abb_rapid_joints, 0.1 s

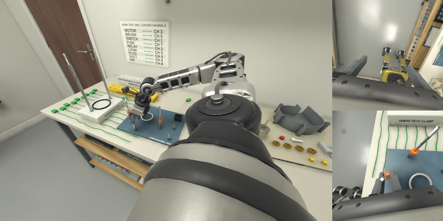R joints 71 95 -89 114 -96 46 1, 403 -409 88, 44 16 -88, 34 -94 0, 17. L joints 156 40 -110 104 -37 103 -119, 299 164 442, 0 0 -100, 0 -100 0, 110. Torso joints 399. Base. Head -66 38. Camera 75 -79 485, 32 -72 -61, -91 -41 0
T_ROB_R: MoveAbsJ [71.2,94.7,-88.5,114.3,-96.1,45.5,0.7], vmax, fine, tool0;
T_ROB_R: g_MoveTo 17.5;
T_ROB_L: MoveAbsJ [155.8,40.3,-110.2,103.8,-37.2,103.4,-119.0], vmax, fine, tool0;
T_ROB_L: g_MoveTo 110.0;
Set_torso [399.3];
Set_base [0.0,0.0,0.0];
Set_head [-66.1,37.9];

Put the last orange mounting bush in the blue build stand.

T_ROB_R: MoveAbsJ [69.7,93.9,-89.7,113.5,-97.5,43.0,1.3], vmax, fine, tool0;
T_ROB_R: g_MoveTo 0.5;
Set_head [-66.0,37.9];
